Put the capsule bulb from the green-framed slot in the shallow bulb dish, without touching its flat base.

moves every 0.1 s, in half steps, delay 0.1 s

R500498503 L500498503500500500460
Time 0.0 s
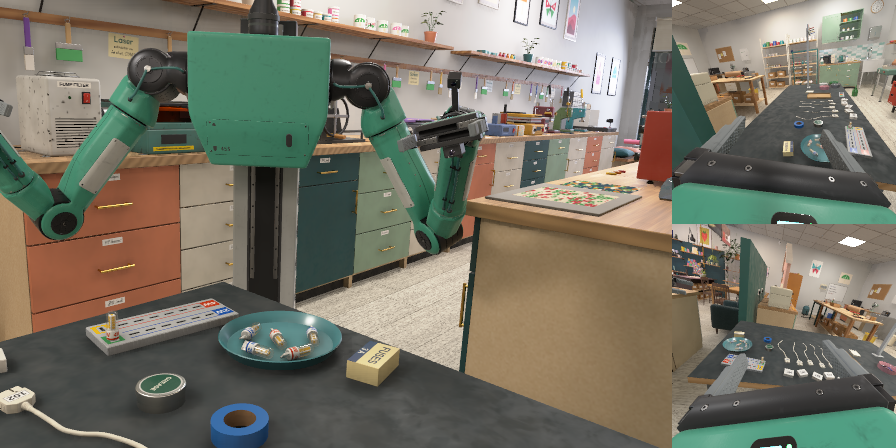C513 R353506478572507431438463431110e338574569 L542516482461508408413528539110e566579596

L494500500500500500460
L487504496503500500460
L470510489507502498471
R501498501 L448516480511504497500
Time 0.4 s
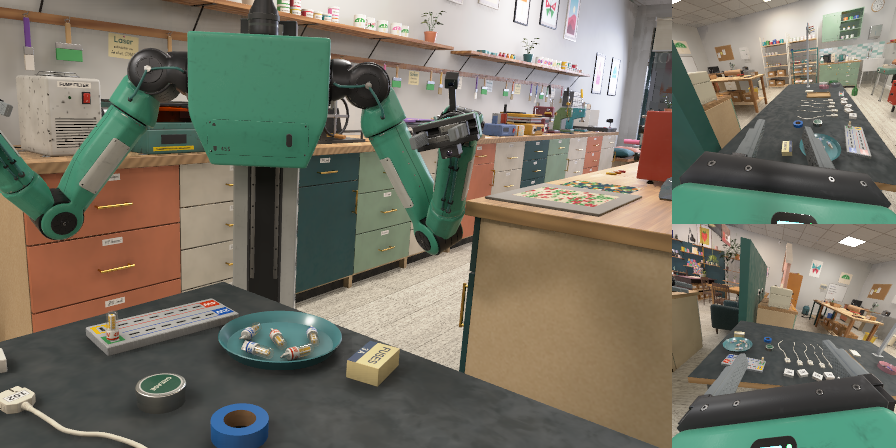C513 R353506478572507431438463431110e338574569 L540516481461510408413528540046e566579595

L429522474515506495500
L416528468519506493500
L407532465521506495500
L406532464521508495500
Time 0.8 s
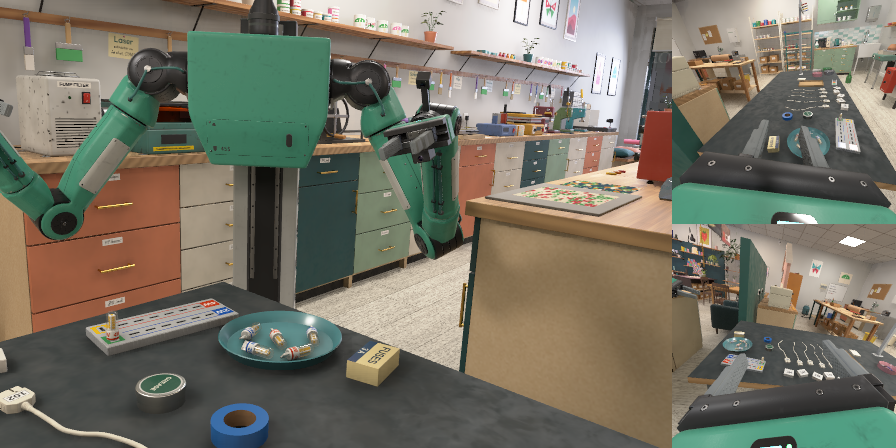C513 R353506478572507431438463431110e338574569 L521523473458524413416525547045e563579580

L407532465519508493500e460500419
R500498503 L407534465521508492500e453498420
L407534465522508493500
L407534465521506495500
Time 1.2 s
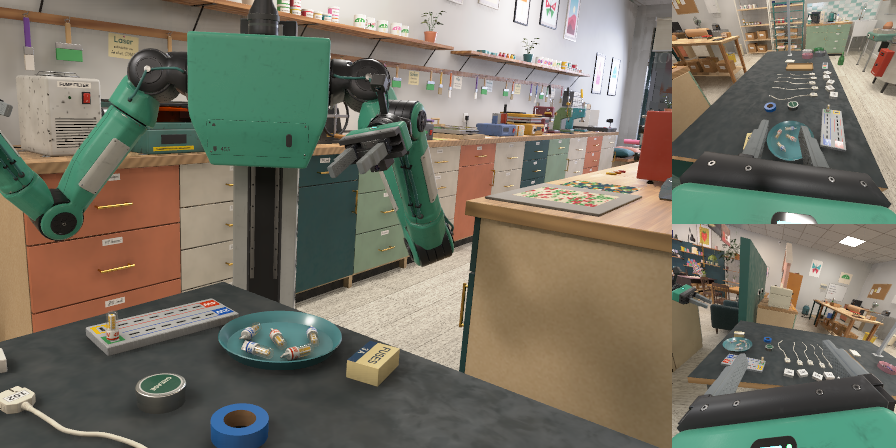C513 R353506478572507431438463431110e338574569 L503530466455538419419522555045e556579567

L407536465521506495500
L410536465521508495500
L412538464521508495500e440488438
L413540465522506493500e435488444
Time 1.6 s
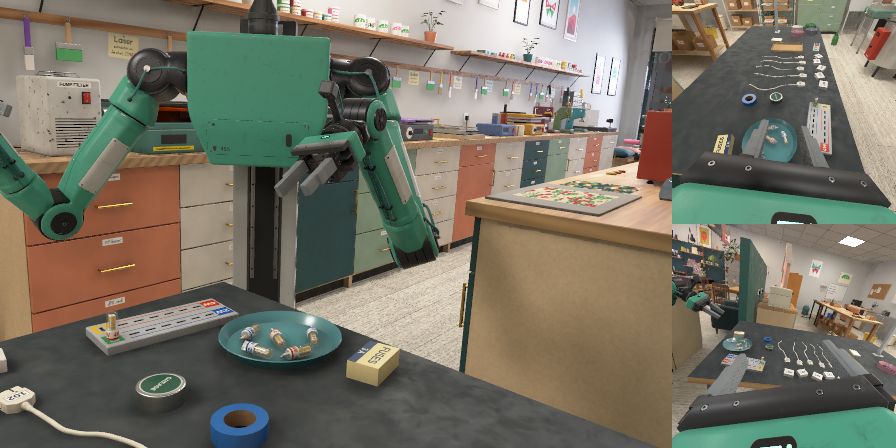C513 R353506478572507431438464431110e338574569 L481539457453553429424516562045e542577549

L412540467521506492500e436484445
L413540465519508493500e441480449
L414544464521508495500e439478454
L417546463521506495500e438476455
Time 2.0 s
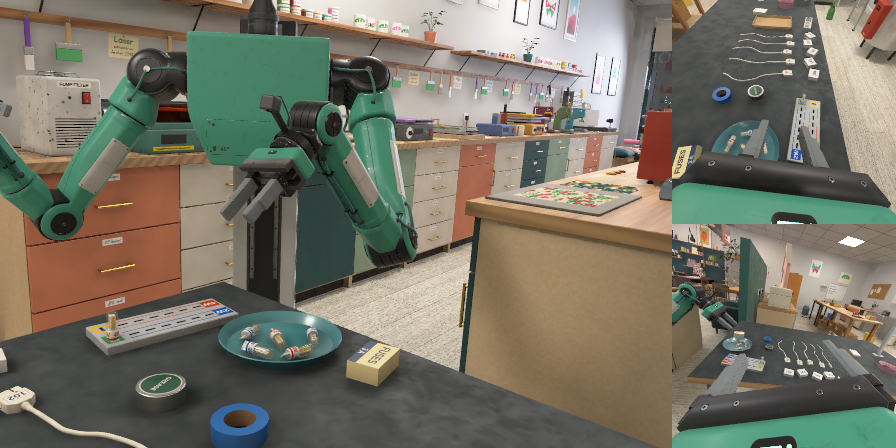C513 R353506478572507431437464431110e338574569 L464548450453565440427510568045e532574541

L420548463521506495500e438474458
L420550463521508495500e458464451
L427552464517506496500e472460453
L440552465512504495500
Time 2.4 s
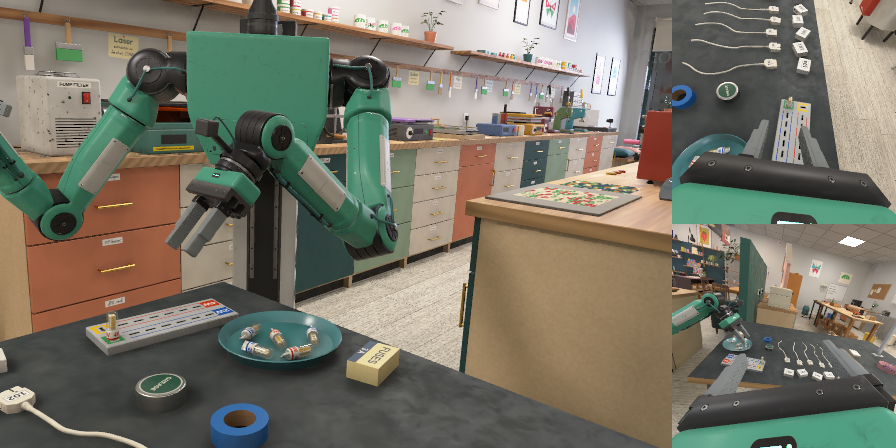C513 R352506478572507431437464431110e338574569 L444561440454576454431502573045e518565529

L453544471507502498500
L463538478e477486487
L476528484e495488488
L488518489e506488487
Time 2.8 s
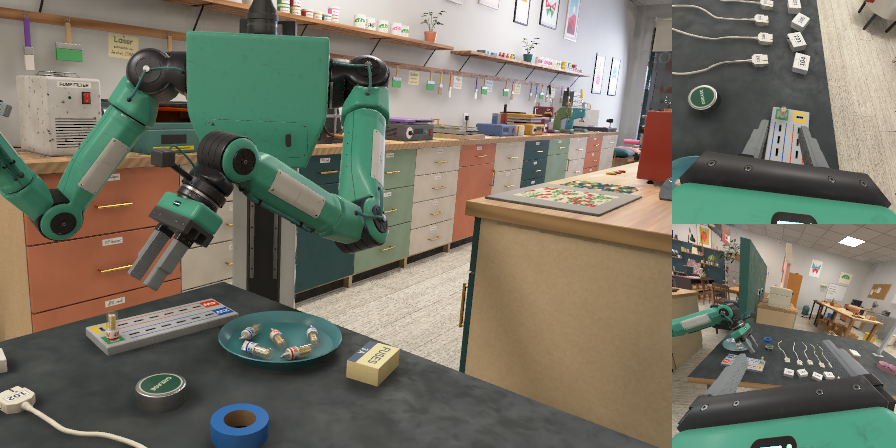C513 R353506478572507431438464431110e338574569 L435570435455578457432500573045e514562525

L497510495
hold
hold
hold
hold
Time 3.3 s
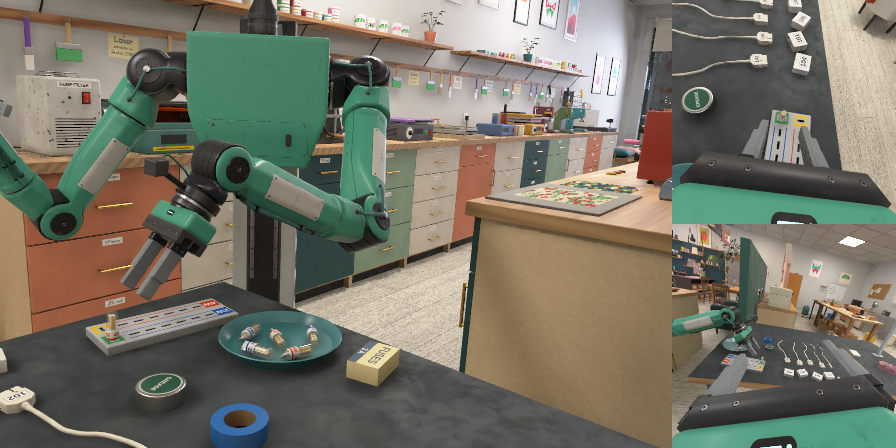C513 R353506478572507431438463431110e338574569 L434571434455578457432500573045e515561524

L503496503
L504496504
hold
hold
hold
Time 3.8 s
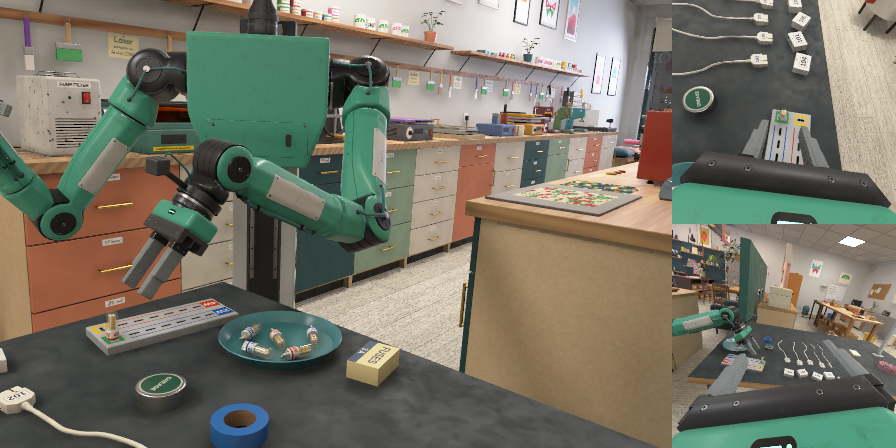C513 R353506478572507431438464431110e338574569 L435571434455578457432500573045e515561525

L497502497
L494510492
L485524484503502500500
L479532478
L479534478
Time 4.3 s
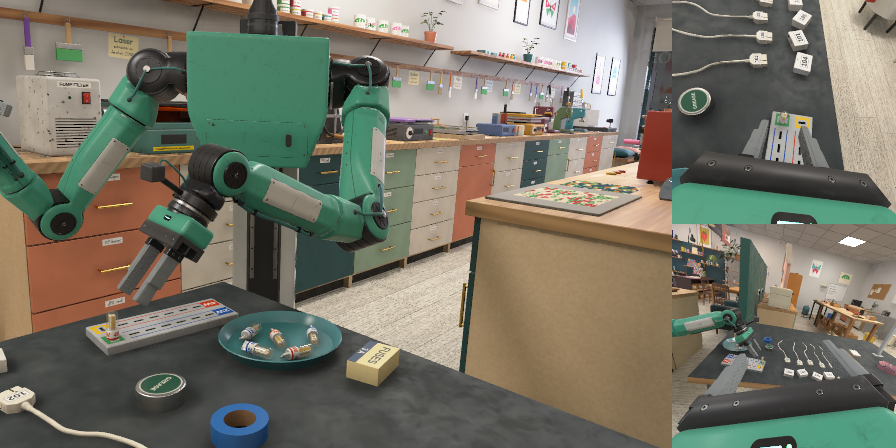C513 R353506478572507431438463431110e338574569 L433574432454579458432500574045e513560524

L482530484
L488520489
L493510493
hold
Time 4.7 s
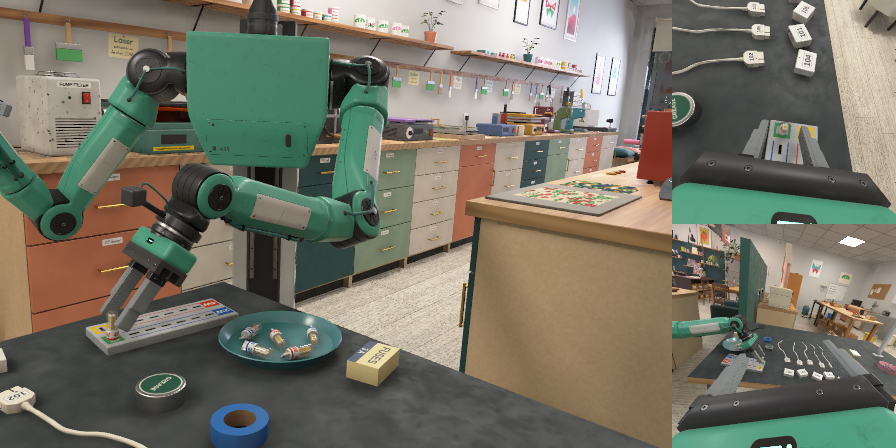C513 R353506478572507431438464431110e338574569 L429581428454579459432499574045e509559523

L501500501
hold
hold
L501496501500500500468
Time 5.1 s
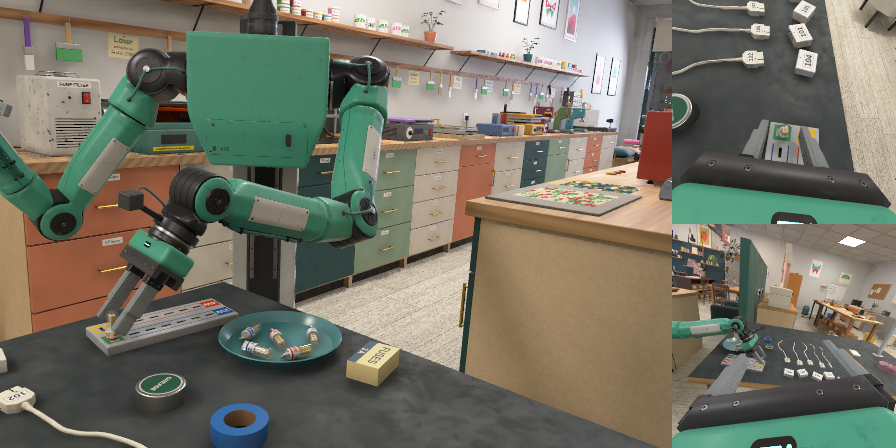C513 R353506478572507431438463431110e338574569 L428582428454579459432500574045e508559523

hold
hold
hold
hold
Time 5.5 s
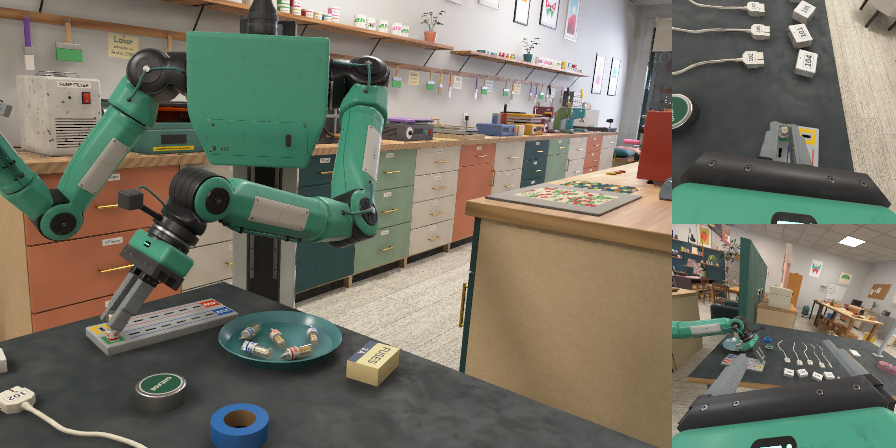C513 R353506478572507431438464431110e338574569 L428581427454579459432500574016e508558522

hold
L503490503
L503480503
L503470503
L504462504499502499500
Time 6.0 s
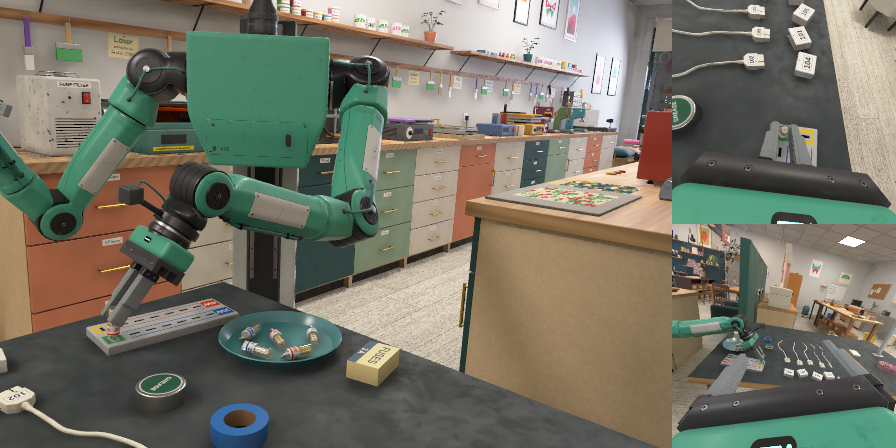C513 R353506478572507431438464431110e338574569 L429578428454579459432500574016e509558522

L512462508498510490500
L522464512498518482500
L529470513497522476500
L535480515499524475500e515474481
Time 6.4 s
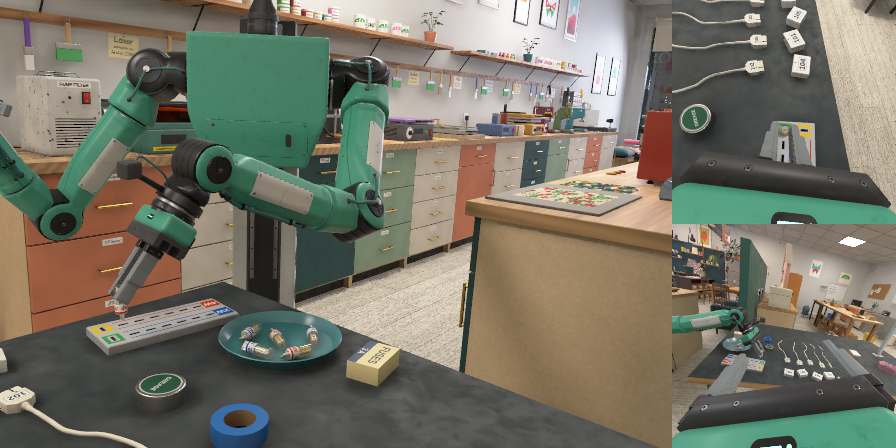C513 R353506478572507431438463431110e338574569 L433571429460583462441509581016e512553518

L536484516500526473500e515476484
L536486516498526472500
L539488516497526473500
L539492516497526473500
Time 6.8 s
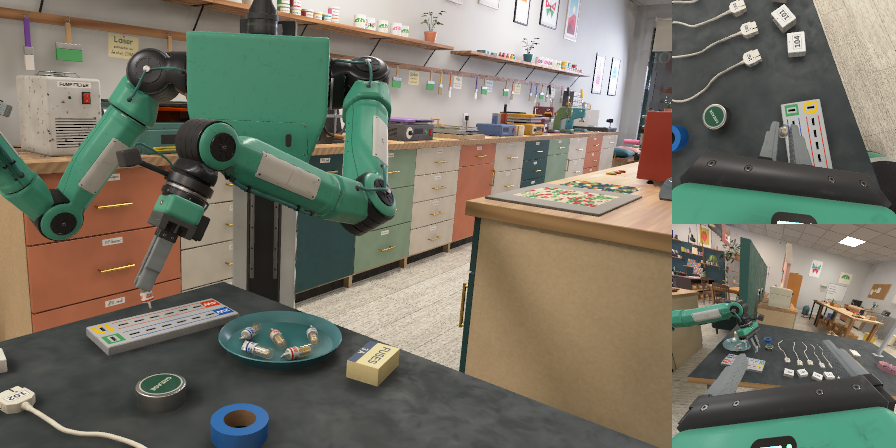C513 R353506478572507431438464431110e338574569 L439568432469589467458518589016e515549515

L539494516498526472500
L541496518498526472500
L541496518497526473500
L541496518497526473500
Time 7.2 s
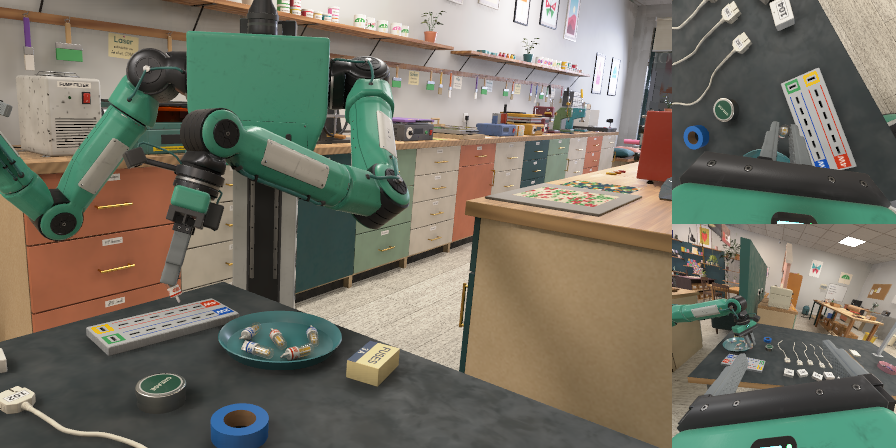C513 R353506478572507431438464431110e338574569 L449568435483594470484527595016e523544512

L541496518497526473500
L542500516498526472500
L541502518498526472500e529472489
L541502518497524473500e535468488
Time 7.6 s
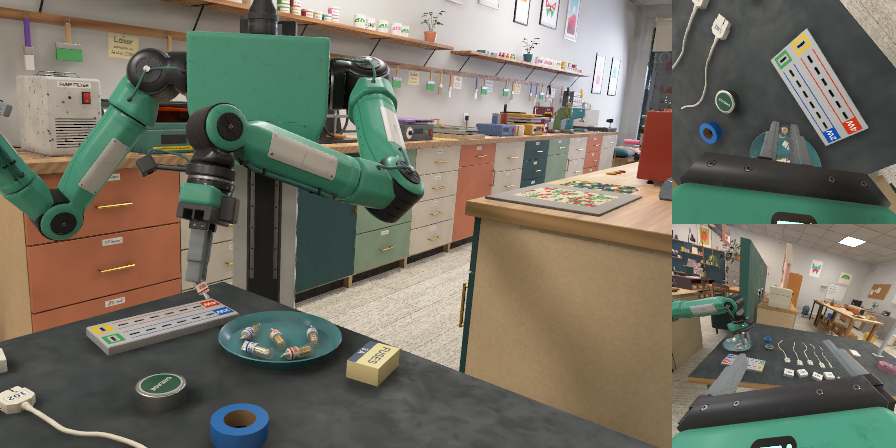C513 R353506478572507431438464431110e338574569 L457568439497596471509529595016e529539510

L541504518499524475500
L542504516500526473500
L542504516498526472500
L541506518497526473500e534466493
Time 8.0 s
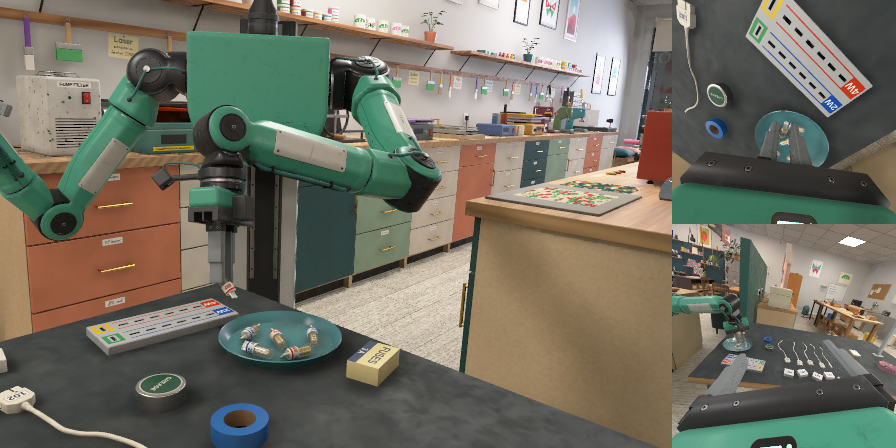C513 R353506478572507431438464431110e338574569 L466569442511594469532527591016e536535509

L542510519497526473500e536464492
L542508516497526473500
L542512516499524475500
L542514516499524475500e527476500
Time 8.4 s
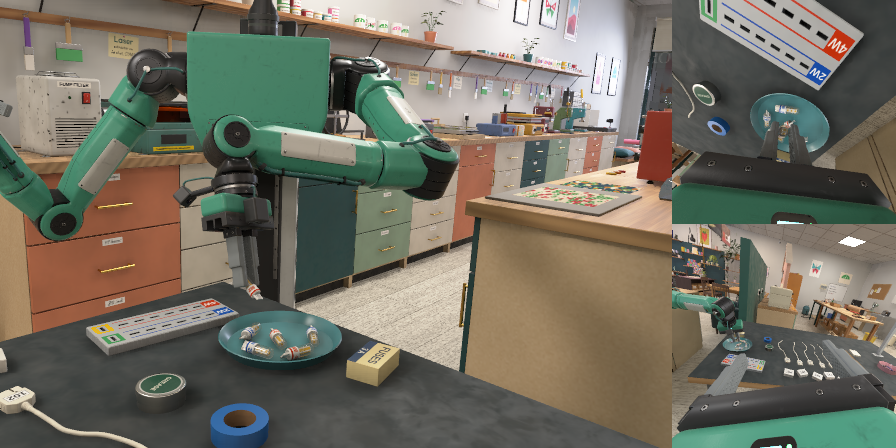C513 R353506478572507431438463431110e338574569 L473571445522591464551521583016e542530508

L539516516498526472500e525464496
L538518515497526473500e524470497
L532520512497522476500e517488502
L528522511499520477500
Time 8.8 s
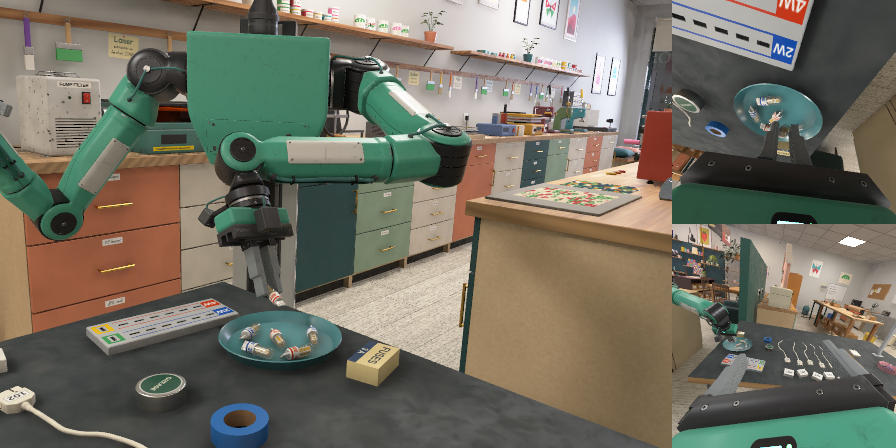C513 R353506478572507431438464431110e338574569 L482575448533584457571509570016e549523508

L520520507499516483500
L515520508501512487500
L509516505500508492500
L504514504498504496500
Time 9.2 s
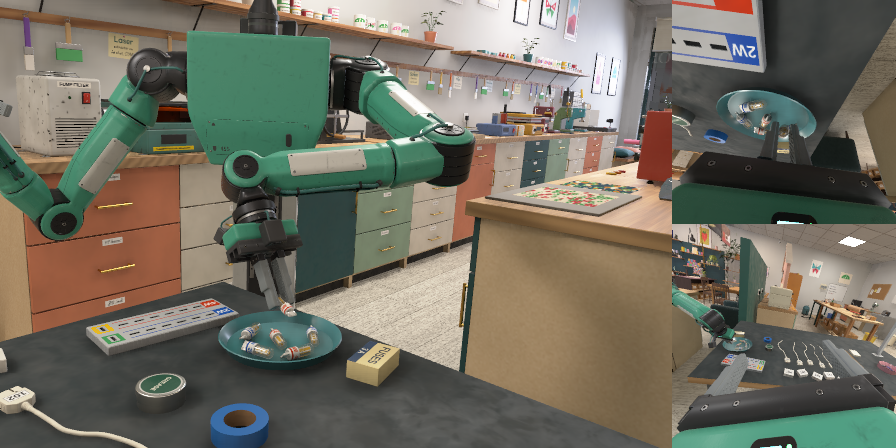C513 R353506478572507431438463431110e338574569 L485580449537580453578501563016e550523509

L503508503
hold
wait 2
L503502500
L504508498
